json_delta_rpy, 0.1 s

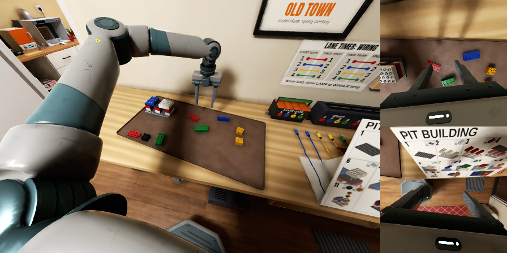R 415 -437 253, 0 0 -100, 0 -100 0, 128. L 681 183 94, 0 0 -100, 17 -98 0, 72. Base. Head 23 46. Camera 129 30 499, 64 28 -72, 39 -92 0

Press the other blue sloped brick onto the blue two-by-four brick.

{"right": {"position": {"x": 0.1, "y": -0.4, "z": -0.2}}, "left": {"position": {"x": 3.5, "y": -22.2, "z": -8.1}, "rotation": {"roll": 0.1, "pitch": -0.2, "yaw": 0.8}}}
